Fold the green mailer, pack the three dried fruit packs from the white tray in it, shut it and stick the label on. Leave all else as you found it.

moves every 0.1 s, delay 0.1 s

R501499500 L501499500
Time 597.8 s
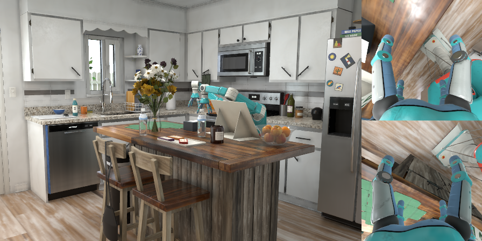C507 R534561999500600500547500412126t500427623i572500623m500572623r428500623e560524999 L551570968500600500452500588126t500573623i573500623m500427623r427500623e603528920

R501497500 L501497500
R501491501e495501501 L501491500e499496500
R501484501e492498501 L501484501e499491500
R501479501e493492501 L501479501e500485501
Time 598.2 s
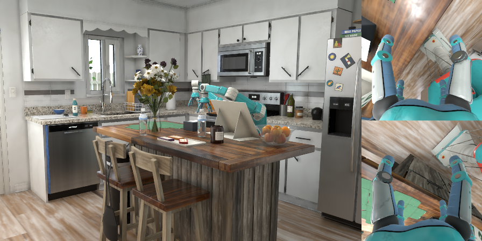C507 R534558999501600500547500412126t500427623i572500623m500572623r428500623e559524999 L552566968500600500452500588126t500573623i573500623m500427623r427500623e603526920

R501475501500500501500e494488499 L501475501e500483502
R501473500e494486499 L501473501e500481502
R501474500e495484499 L501474501e501480502
R501477500e497483499 L501477500e501480501
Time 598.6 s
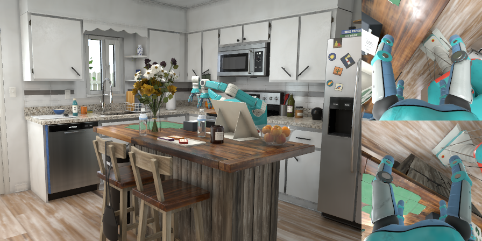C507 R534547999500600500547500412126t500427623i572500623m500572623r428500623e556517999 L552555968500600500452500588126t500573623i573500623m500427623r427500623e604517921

R501479500e497483499 L501479500e501482501
R501479500e497484499 L500479500e500482501
R500478501e497484499 L500478500e500482501
R500479501e497484499 L501479500e500482500
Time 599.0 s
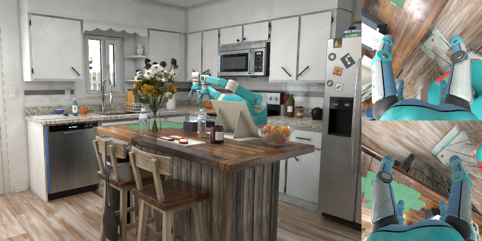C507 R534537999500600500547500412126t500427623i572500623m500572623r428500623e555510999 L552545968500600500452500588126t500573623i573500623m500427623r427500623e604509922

R501479500e496484499 L501479501e500481501
R501478500e496484499 L501478501e500480501
R501477500e495484498 L501478500e500481501
R501479500e495486498 L500479500e500482500
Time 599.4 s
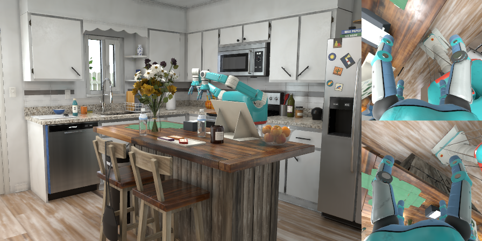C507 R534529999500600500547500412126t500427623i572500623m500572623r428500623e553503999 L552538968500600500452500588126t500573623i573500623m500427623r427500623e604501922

R500482500e495487499 L500482500e499483499
R500487500e495491499 L501486501e499486498
R501493500e494499498 L501493501
hold
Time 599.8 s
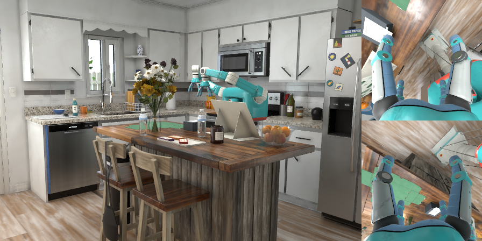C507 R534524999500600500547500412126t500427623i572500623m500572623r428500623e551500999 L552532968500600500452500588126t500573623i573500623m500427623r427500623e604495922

hold
hold
hold
Rt500502500i498500500m500498500r502500500 L507506487500509503500t500497500i497500500m500503500r503500500
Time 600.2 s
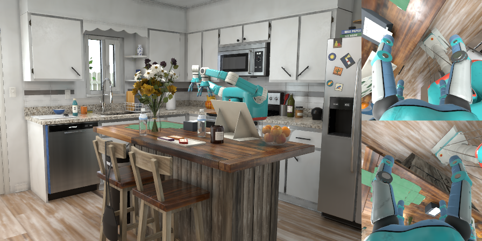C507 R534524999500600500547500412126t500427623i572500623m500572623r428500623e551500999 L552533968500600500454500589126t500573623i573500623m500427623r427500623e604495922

Rt500505500i495500500m500495500r505500500 L512516474500518506500t500495500i495500500m500505500r505500500
R501498499 L517522463500524509500t500495500i495500500m500505500r505500500
Rt500504500i496500500m500496500r504500500 L519524459500527510500t500496500i496500500m500504500r504500500
Rt500503500i496500500m500496500r504500500 L519526459500528510500t500496500i496500500m500504500r504500500
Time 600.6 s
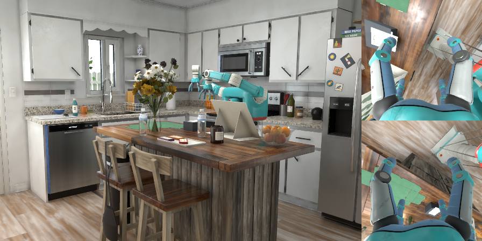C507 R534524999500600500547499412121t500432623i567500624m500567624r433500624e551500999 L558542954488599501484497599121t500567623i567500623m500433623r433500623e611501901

Rt500503500i496500500m500496500r504500500 L519526459500528510500i496500500m500504500r504500500
Rt500503500i496500500m500496500r504500500 L520527458500529510500t500497500i496500500m500504500r504500500
Rt500503500i496500500m500496500r504500500 L519525460500527509500t500497500i496500500m500504500r504500500
Rt500503500i496500500m500496500r504500500 L512515476500517505500i496500500m500504500r504500500
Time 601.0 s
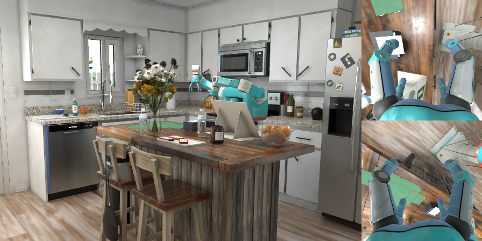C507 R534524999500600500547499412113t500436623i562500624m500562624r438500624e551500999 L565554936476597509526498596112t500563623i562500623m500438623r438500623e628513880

Rt500503500 Lt500497500i496500500m500504500r504500500
Rt500503500i496500500m500496500r504500500 L500498501t500497500i496500500m500504500r504500500
Rt500503500i496500500m500496500r504500500 L500498501t500497500i496500500m500504500r504500500
Rt500503500 Lt500497500i496500500m500504500r504500500
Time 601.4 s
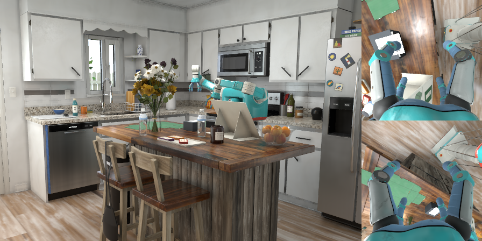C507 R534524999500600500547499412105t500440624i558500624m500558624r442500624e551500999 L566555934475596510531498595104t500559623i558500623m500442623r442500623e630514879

Rt500503500i496500500m500496500r504500500 Lt500497500i496500500m500504500r504500500
R501498501t500503500i496500500m500496500r504500500 Lt500497500i496500500m500504500r504500500
R502497501t500503500 L501497501t500497500i496500500m500504500r504500500
Rt500503500i496500500m500496500r504500500 Lt500497500i496500500m500504500r504500500
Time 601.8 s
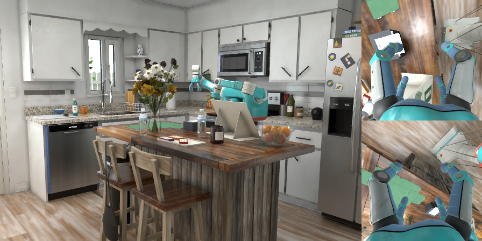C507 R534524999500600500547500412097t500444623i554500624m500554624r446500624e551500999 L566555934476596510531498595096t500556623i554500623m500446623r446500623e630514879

Rt500503500i496500500m500496500r504500500 Lt500496500i496500500m500504500r505500500
Rt500504500i496500500m500496500r504500500 Lt500496500i496500500m500504500
Rt500504500i496500500m500496500r504500500 Lt500496500i495500500m500505500r505500500
Rt500504500i496500500m500496500r504500500 Lt500497500i495500500m500505500r505500500
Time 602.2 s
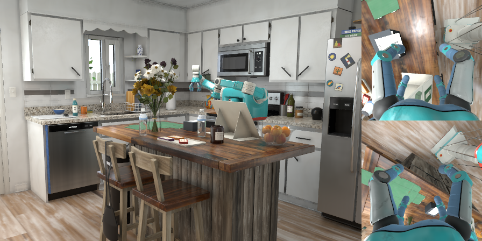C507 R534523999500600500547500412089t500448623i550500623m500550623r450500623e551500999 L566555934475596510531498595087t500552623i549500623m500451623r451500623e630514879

R500499500t500503500i496500500m500496500r504500500 Lt500497500i495500500m500505500r505500500
R498501499500501501500t500503500i496500500m500496500r504500500 Lt500497500i495500500m500505500r505500500
R495503496498502502500t500503500i495500500m500495500r505500500 Lt500497500i495500500m500505500r505500500
R492504493497504503500t500503500i495500500m500495500r505500500 Lt500496500i495500500m500505500r505500500
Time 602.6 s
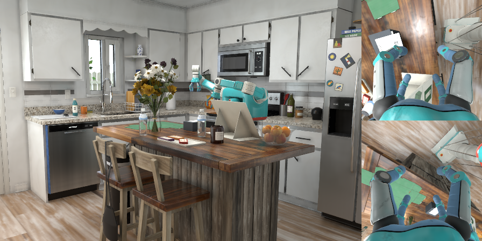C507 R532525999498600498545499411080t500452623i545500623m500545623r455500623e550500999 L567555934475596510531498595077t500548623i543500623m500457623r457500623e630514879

R489506491495505505500t500504500i495500500m500495500r505500500 Lt500496500i495500500m500505500r505500500
R485508488494506507500i495500500m500495500r505500500 Lt500495500i495500500m500505500r505500500
R481510486493506508500t500504500i495500500m500495500r505500500 Lt500495500i495500500m500505500r505500500
R478511484491507509500t500505500i495500500m500495500r505500500 Lt500495500i495500500m500505500r505500500
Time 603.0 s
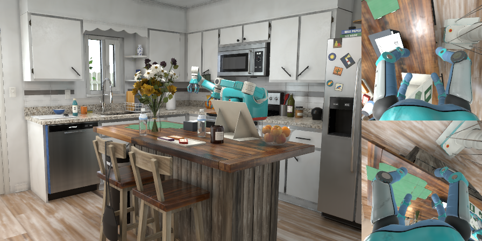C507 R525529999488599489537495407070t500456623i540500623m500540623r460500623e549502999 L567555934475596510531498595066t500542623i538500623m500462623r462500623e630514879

R474511482490507510500t500505500i495500500m500495500r505500500 Lt500495500i495500500m500505500r505500500
R472510481489507512500t500505500i494500500m500494500r506500500 Lt500495500i495500500m500505500r505500500
R470510480487507513500t500505500i494500500m500494500r506500500e496512501 Lt500495500i495500500m500505500r505500500
R469510479485506515500t500505500i494500500m500494500r506500500 Lt500495500i494500500m500506500r506500500
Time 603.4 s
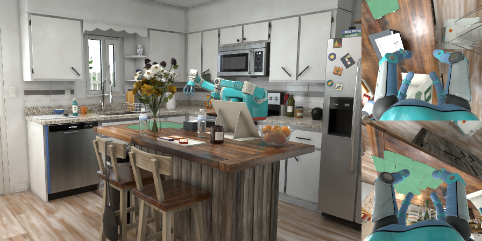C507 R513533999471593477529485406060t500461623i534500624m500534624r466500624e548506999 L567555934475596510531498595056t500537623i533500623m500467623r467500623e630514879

R468508478484505516500t500506500i494500500m500494500r506500500 Lt500494500i494500500m500506500r506500500
R469505477484504516500t500506500i494500500m500494500r506500500 Lt500494500i494500500m500506500r506500500
R472504476483501516500t500506500i494500500m500494500r506500500 Lt500494500i494500500m500506500r506500500
R475502475482498517500t500506500i494500500m500494500r506500500 Lt500494500i494500500m500506500r506500500
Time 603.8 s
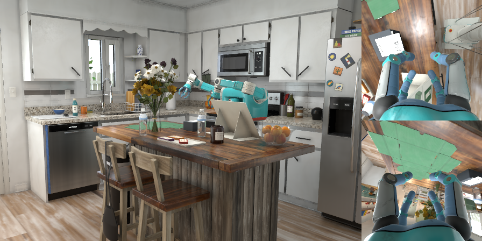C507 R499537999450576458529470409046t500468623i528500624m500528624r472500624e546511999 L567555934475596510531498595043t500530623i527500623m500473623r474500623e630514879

R480500474481496517500t500506500i494500500m500494500r506500500 Lt500494500i494500500m500506500r506500500
R487498473481493517500t500506500i494500500m500494500r506500500 Lt500494500i494500500m500506500r506500500
R495490465483487519500t500506500i494500500m500494500r506500500 Lt500494500i494500500m500506500r506500500
R504480453486481524500t500506500i494500500m500494500r506500500 Lt500494500i494500500m500506500r506500500
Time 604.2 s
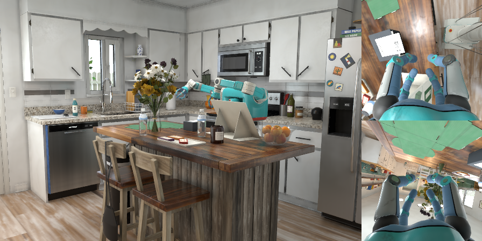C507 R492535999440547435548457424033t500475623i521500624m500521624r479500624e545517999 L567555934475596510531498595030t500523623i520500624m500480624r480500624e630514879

R514471445489476529500t500506500i494500500m500494500r506500500e484512480 Lt500494500i494500500m500506500r506500500
R525464446492473534500t500506499i494500499m500494499r506500499e486505480 Lt500494500i494500500m500506500r506500500
R536460450493471538500t500506499i494500499m500494499r506500499e488502481 Lt500494500i494500500m500506500r506500500
R547464455494470540500t500506500i494500500m500494500r506500500e488504479 Lt500494499i494500499m500506499r506500499
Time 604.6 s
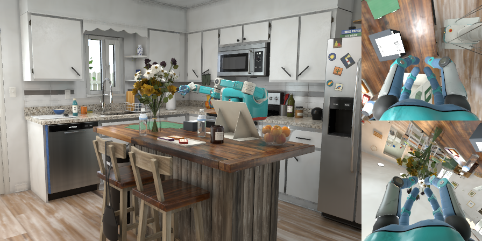C507 R504518982461506408591489461018t500483623i514500623m500514623r486500623e539520999 L567555934476596510531498595015t500515623i513500624m500487624r487500624e630514879

R556473460496469540500i495500500m500495500r505500500e489503480 Lt500494499i494500499m500506499r506500499
R562483466497469539500t500504500i495500500m500495500r505500500e490502480 Lt500495500i494500500m500506500r506500500
R567495473499469539500t500505500i494500500m500494500r506500500e490504477 Lt500496500i495500500m500505500r505500500
R568506480501469540500t500505500i494500500m500494500r506500500e491502478 Lt500496500i495500500m500505500r505500500
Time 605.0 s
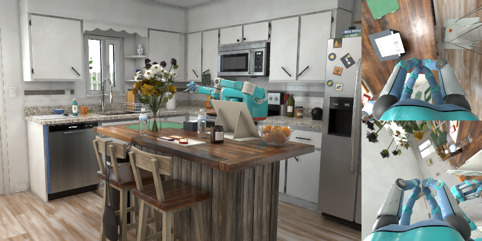C507 R533513968508494401589545504007t500489623i509500624m500509624r491500624e534521999 L566555934475596510531498595004t500510623i508500624m500492624r492500624e630514879

R565516486502469540500t500505500i494500500m500494500r506500500e492499478 Lt500495500i494500499m500506499r505500499
R560526492504469539500t500505500i494500499m500494499r506500499e493499478 Lt500495500i495500499r505500499
R552535498506471537500t500506500i495500499e494499479 Lt500494500
R543539503507472537500t500505499i496500498m500495498r504500498e494500478 Lt500495497i491500495m500509495r509500495
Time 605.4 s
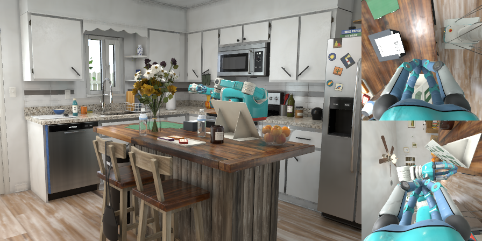C507 R558526965548517414541583539002t500492625i507500625m500508625r493500625e531521999 L566555934475596510531498595002t500507625i507500625m500492625r493500625e630514879

R532539509506473539500t500506497i490500495m500489495r510500495e496495480 Lt500494497i490500495m500511495r510500495
R519537513505474541500m500490495e498492483 Li491500495m500509495r509500495
R507533515504476542500m500490495e499491487 Lt500494497i490500495m500510495r509500495
R497529516505478540500e499492489
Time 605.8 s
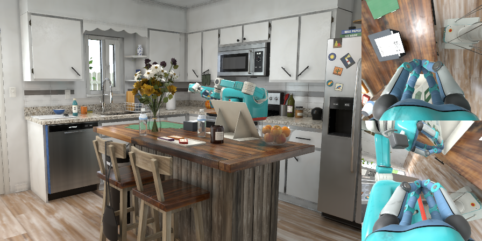C507 R565543971554555437471583547001t500493624i506500625m500507625r494500625e530518999 L566555934475596510531498595001t500507624i507500625m500493625r493500625e630514879

R489525516506480538500e500490489
R483522514507481535500e500491490 Li491500495m500509495
R480517512508484532500i491500495r509500495e501490488
R477512511508486529500e501490490
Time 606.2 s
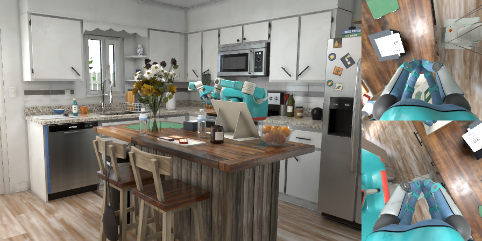C507 R557553977533584456424551540001t500493624i506500625m500507625r494500625e530514999 L566555934476596510531498595001t500507624i506500625m500493625r493500625e630514879

R477508511507488526500m500491495e501492492
R477504510507490523500t500505497i492500495r508500495e501493493 Lt500495497
R479502508507492520500e501494492 Li492500496r508500496
R481499506506494517500e501495493
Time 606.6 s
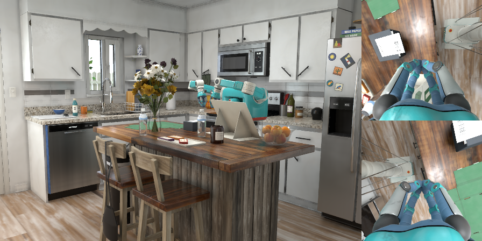C507 R547556981511594467408522532001t500493624i507500624m500507625r493500624e530511999 L567555934475596510531498595001t500507624i506500625m500493625r494500625e630514879

R485498505505495514500e500498496 Lt500495497
R488497505504497511500m500492495e500499496 Lm500508495
R492497504503498508500r508500496
R496498502502499505500i492500496
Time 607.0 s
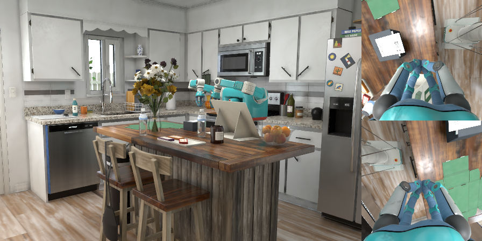C507 R541555983496596473404504528001t500493624i507500624m500507624r493500624e530510999 L566555934475596510531498595001t500507624i507500625m500493624r493500625e630514879

R499498501
Lm500508496
Ri493500496 Li493500495r507500495
Rt500504497m500492496r507500496
hold
Li493500496r507500496 B499500497
